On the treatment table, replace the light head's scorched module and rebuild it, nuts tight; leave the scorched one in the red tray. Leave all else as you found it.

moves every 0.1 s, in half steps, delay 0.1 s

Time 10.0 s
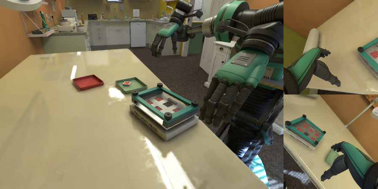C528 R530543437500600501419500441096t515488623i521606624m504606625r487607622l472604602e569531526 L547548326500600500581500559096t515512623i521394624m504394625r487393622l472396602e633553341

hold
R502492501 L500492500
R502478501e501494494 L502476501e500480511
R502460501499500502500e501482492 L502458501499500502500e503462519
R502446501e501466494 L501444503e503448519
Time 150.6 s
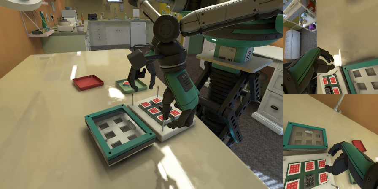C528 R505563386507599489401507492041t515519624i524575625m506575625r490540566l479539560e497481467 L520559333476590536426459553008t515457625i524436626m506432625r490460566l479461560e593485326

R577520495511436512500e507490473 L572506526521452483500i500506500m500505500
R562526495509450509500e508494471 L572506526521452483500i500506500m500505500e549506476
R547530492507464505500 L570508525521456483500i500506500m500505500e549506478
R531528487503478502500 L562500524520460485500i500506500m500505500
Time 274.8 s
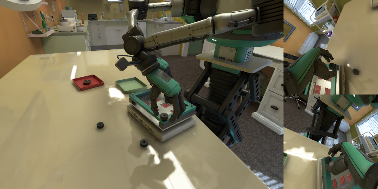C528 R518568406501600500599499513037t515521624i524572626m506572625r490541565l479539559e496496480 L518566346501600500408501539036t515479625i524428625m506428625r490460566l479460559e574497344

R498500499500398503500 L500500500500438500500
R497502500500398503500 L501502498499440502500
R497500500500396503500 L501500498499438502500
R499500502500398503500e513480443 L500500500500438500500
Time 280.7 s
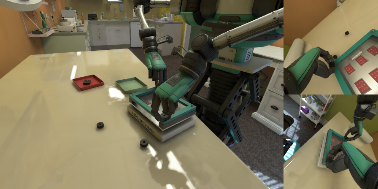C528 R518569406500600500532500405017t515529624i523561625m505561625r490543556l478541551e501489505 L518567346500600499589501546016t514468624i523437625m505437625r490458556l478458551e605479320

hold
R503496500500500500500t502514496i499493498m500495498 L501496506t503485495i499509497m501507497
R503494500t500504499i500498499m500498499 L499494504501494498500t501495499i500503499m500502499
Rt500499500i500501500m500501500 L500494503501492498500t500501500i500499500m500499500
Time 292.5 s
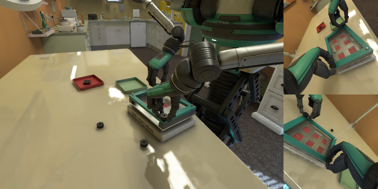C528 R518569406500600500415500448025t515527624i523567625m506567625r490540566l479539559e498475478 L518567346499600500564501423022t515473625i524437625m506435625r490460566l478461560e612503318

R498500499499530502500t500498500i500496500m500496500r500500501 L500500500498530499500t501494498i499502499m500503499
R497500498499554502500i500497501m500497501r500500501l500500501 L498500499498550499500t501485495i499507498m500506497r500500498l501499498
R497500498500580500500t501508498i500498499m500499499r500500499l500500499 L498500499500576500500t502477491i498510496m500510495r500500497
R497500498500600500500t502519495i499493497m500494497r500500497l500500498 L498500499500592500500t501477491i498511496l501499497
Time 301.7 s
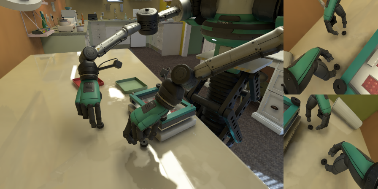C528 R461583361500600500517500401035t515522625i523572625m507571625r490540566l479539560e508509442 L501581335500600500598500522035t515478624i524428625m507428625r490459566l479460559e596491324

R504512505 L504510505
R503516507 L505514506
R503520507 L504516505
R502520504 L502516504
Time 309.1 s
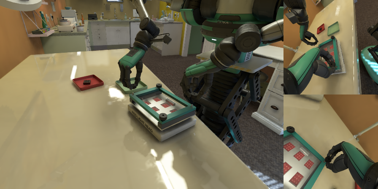C528 R491562388500600500427500432018t515529624i524562625m507560625r489542557l478541552e497477482 L545559364500600500578500437016t515468623i523436625m506438624r490457556l478458551e632479315

R500516503t502510498i498493498m500499499l501500500 L500520497
R499516502m500498499r500501499l500501499e497506498 L500520497e500518497
R499514502i498492498e497510500 L498518499e504520498
R500512500 L500514500e505516496
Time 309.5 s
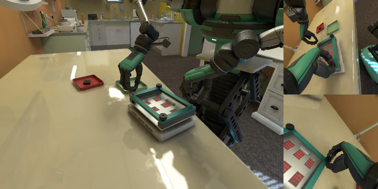C528 R491565389500600500427500432017t515529624i524563626m507560625r490542557l478541552e497478481 L545563364500600500578500437016t514468624i523436625m506438624r490457556l478458551e631481315

R500506500r500500499l500500499 L500508500500500503500e503508500
R502508501t501509498i499493498m500499500 L502508501e500506500
R500504500t500508498i499494498 L500504500e500502500
Rt500507498m499500500r500500501l501500501 L500504500e497504500
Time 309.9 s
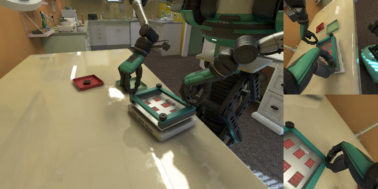C528 R491567389500600500427500432017t516529625i524563626m507560625r490543556l478542551e497480481 L545566363499600500578501437016t514468624i523436625m506438624r490457556l478458551e632484314

Rt500506499i499495498
Rr500499502l501499502
Rt501507498i499493498
Rt501509498m501499499
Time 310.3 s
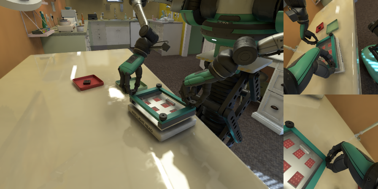C528 R491568389500600500427500432018t515529625i523563625m506560625r490543557l478541552e497480481 L545566363499600500578501437016t514468624i523436625m506438624r490457556l478458551e631484314

Rr500501499l500501499
R500502500t501510498i499492498m500498500 L500500500
R501502498500502500500m500498500r500501498 L499502502
R501504498500506500500l500500499 L499504502
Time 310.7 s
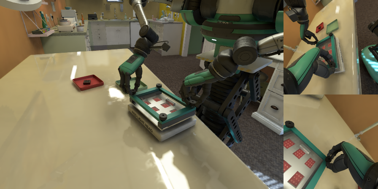C528 R491568389500600500427500432017t515529625i524563626m507561625r490543557l478542552e497480481 L545566363499600500578501437016t514468624i523436625m506438624r490457556l478458551e631484314

R501504498500508500500t502508498i499493498 L499504502
R502502497500516500500t502506498i499495498m500500499 L499504502t504479492
R502502497500530500500r500499501l501500501
R502502497500556500500t503506499i499496499r500499502l501499502
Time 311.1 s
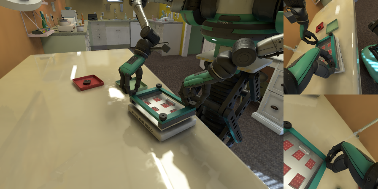C528 R491569389500600500422500438018t513529625i524562625m506560625r490543556l478542551e496481479 L544567363499600500578501437016t514469624i523437625m506438624r490457556l478458551e631485314

R501502498500584500500t504511498i499494499m500498500 L499500502
R501500498500602500500t505518495i499491497m500495498e509518411
R500500497500610500500t506525492i498488496m499491497
R498500496502612501500t506522493i498490496m499493497r500501499l500501499 L499500502500508500500
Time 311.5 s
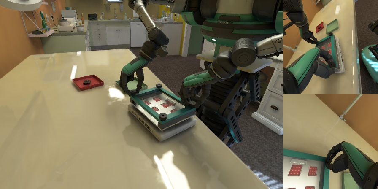C528 R491569389501600500401501488017t513528625i523561625m506560625r490542558l478541553e497484467 L544567364499600500578501437016t514469624i523438625m506439624r490457556l478458551e631485314

R498500496502614501500t506519494i499491497m500495498r500501498 L499500502498526499500
R496500495499612502500t507517496i499492498m500496499l500501498 L499502502498552499500e484528499
R496500495499606502500t507516496i499493498m500497499e526520438 L500502500501578498500
R493500495500602500500t507514497 L498502499501596498500
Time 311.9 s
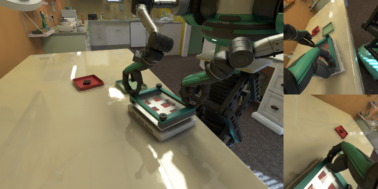C528 R492569389501600500424501565017t512529624i524561625m506560625r490543557l478542552e501491451 L544567364500600499564499423016t514469624i523437625m506439624r490457556l478458551e629487314

R493500495500602500500t507511497i499494498m500497499 L498502499501608498500
R493500495500598500500t506509498i499495498m500498499 L498502499501612498500
R492500497500590500500t506507499i500495499 L500504497501612498500
R492498497499584502500i499494498r500500501l501500501 L500504497500612500500
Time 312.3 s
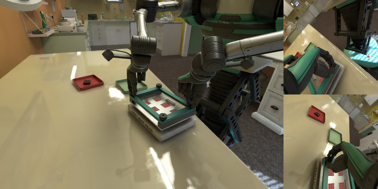C528 R492569389501600500488500599017t513530624i523562626m506562625r490543556l478542551e506497441 L544567364500600500493500400016t515469624i523437625m506439624r490457556l478458551e613493317

R492498497499582502500t506509498i499492498m500495499 L501502496500614500500
R494500498500580500500m500495499r499500500 L501502496500614500500e419490543
R497500498500580500500t501507498i499493498r500500499 L499502494498612499500
R497500498499580502500t501505499i499494498l500500499 L499502494497612500500
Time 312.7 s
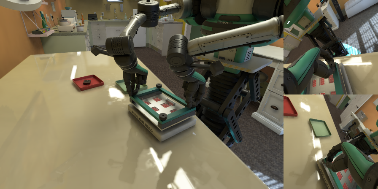C528 R492569389500600500546500589017t517531624i523562626m506564626r490543557l479542552e508501439 L544567365500600501421501439016t514469624i523437625m506438624r490457556l478458551e595494325

R497500498497580500500t500505499m501494498 L499502494499612502500
R497500498498580499500t500504499i499494498l500499500 L499502494500612500500e466476528
R497500498500580500500m500495498r500500501l500500501 L497502493498612499500
R497500498500582500500e472502564 L497502493497612500500
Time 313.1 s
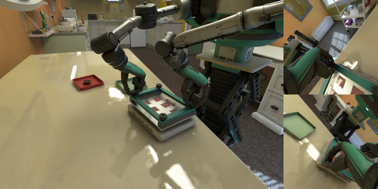C528 R492569389500600500587500549018t517531625i524562626m507564626r490543556l478541551e505504445 L544567365500600501402500518016t514469623i523437625m506438624r490457556l478458551e585490332

R498500496498582499500t499505499 L499502494499612502500
R498500496498582499500t499506498i499493498m500493497 L499502494502612501500
R498500496498588499500t499508498i499492498m500492497 L497502493502612501500
R498498496497596500500r500500499l500500499 L499500494502612501500t505477492i499512496m500507497
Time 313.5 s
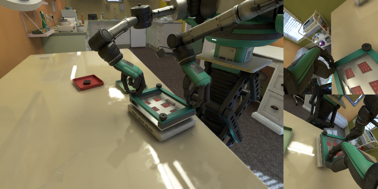C528 R492569389500600501600500491018t517530625i524562626m506563626r490543557l478542552e500505459 L545567365501600500447500585016t514469623i523438624m506439624r490457556l478458551e583484334

R498498496497604500500t499512497i498492497m500492497 L498500496502612501500
R497498498498608499500t499511497e497498603 L498502499502610501500
R497494498498606499500t498510497i499494498m500495498 L498500499500608503500
R497492498498596499500r499501499 L500500500503606502500
